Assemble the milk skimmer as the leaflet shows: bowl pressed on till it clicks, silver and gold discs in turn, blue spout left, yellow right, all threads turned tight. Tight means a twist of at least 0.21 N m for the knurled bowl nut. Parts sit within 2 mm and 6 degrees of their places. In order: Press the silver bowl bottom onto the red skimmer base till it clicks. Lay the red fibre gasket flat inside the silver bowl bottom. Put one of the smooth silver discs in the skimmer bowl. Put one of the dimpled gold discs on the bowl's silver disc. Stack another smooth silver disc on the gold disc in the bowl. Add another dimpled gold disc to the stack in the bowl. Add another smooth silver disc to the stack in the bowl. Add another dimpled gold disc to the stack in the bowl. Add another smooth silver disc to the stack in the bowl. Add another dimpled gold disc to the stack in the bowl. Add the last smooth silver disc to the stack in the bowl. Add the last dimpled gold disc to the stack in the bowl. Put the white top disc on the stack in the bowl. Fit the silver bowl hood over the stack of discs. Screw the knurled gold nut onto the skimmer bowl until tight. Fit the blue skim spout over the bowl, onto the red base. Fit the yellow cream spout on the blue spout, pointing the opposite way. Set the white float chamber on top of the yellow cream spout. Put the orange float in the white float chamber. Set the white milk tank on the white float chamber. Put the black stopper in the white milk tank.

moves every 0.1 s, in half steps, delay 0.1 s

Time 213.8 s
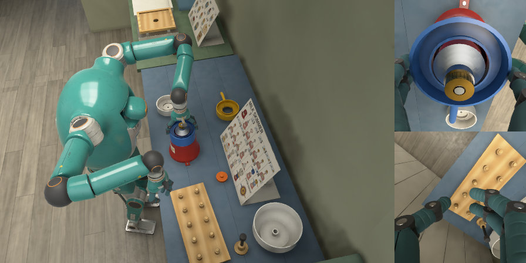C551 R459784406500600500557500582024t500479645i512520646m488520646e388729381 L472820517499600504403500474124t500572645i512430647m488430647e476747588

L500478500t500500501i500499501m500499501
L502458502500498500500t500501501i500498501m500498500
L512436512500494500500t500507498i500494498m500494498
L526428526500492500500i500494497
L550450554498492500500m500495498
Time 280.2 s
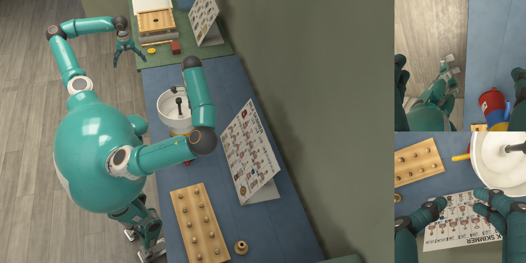C551 R491754485497600501496498600035t500474646i512525646m488525647e499709410 L403785602500600500599500516126t500578643i512422645m488422645e330730588

R508520488
hold
hold
hold
hold
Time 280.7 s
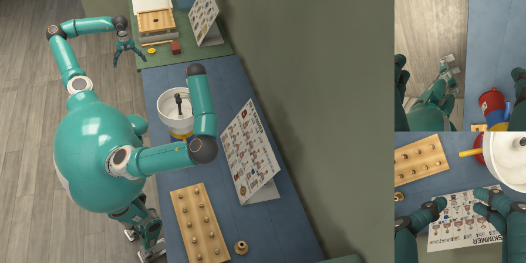C551 R493757480498600501496499600035t500474646i512525646m488525647e500711406 L403784602500600500599500516126t500578643i512422645m488422645e330730588

hold
hold
hold
hold
hold
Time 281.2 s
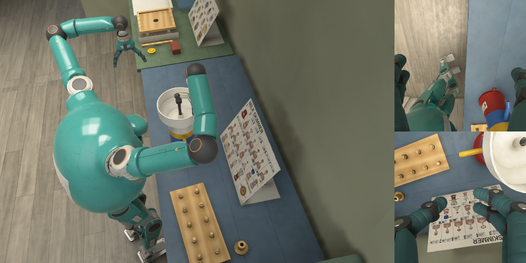C551 R493757480498600501496499600035t500474646i512525646m488525647e500711406 L403784602500600500599500516126t500578643i512422645m488422645e330730588

done
